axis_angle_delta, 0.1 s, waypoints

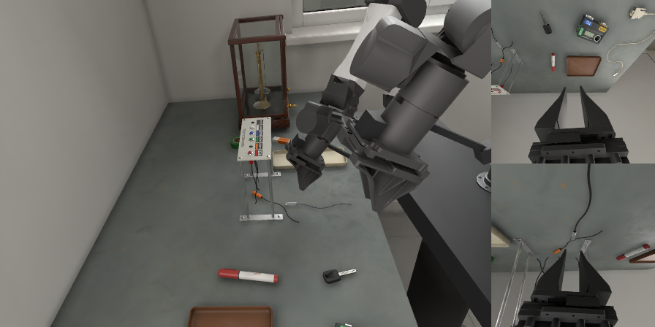R 401 -110 850, 59 0 -81, 12 99 9, 25. L 368 230 1090, 50 0 -87, 0 100 -1, 25. Camera 554 593 1445, -1 -81 -58, -99 9 -11

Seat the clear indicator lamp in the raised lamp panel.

right position: 1.6 0.6 -2.5; rotation: -0.52 0.73 -0.45 6.9
left position: 0.0 0.0 0.0; rotation: 0.11 -0.99 -0.01 0.2
